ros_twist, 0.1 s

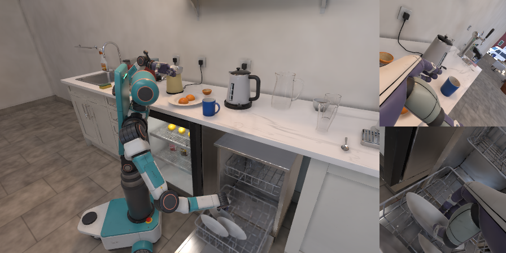R 529 -194 179, -10 0 -99, 51 86 -5, 15, tips 15 33 121, 21 65 122, 4 61 123, -12 58 118, -28 60 108. L 281 251 953, 20 -92 -33, -98 -22 3, 93, tips 15 10 122, 21 -103 119, 4 -105 123, -13 -106 119, -28 -102 98. Camera 286 -1034 1232, 9 88 -47, 99 -12 -5

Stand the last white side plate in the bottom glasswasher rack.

right_twist: {linear: {x: 0.003, y: 0.000, z: 0.017}, angular: {x: 0.00, y: 0.00, z: 0.00}}
right_gripper: {position: 0.022}
right_thumb: {thumb_x: 0.009, thumb_y: 0.006, thumb_z: 0.002}
right_index: {index_x: 0.000, index_y: 0.000, index_z: 0.000}
right_middle: {middle_x: 0.000, middle_y: 0.000, middle_z: 0.000}
right_ring: {ring_x: 0.000, ring_y: 0.000, ring_z: 0.000}
right_little: {little_x: 0.000, little_y: 0.011, little_z: 0.004}
left_twist: {linear: {x: 0.000, y: 0.000, z: 0.000}, angular: {x: 0.00, y: 0.00, z: 0.00}}
left_gripper: {position: 0.093}
left_thumb: {thumb_x: 0.000, thumb_y: 0.000, thumb_z: 0.000}
left_index: {index_x: 0.000, index_y: 0.000, index_z: 0.000}
left_middle: {middle_x: 0.000, middle_y: 0.000, middle_z: 0.000}
left_ring: {ring_x: 0.000, ring_y: 0.000, ring_z: 0.000}
left_little: {little_x: 0.000, little_y: 0.000, little_z: 0.000}
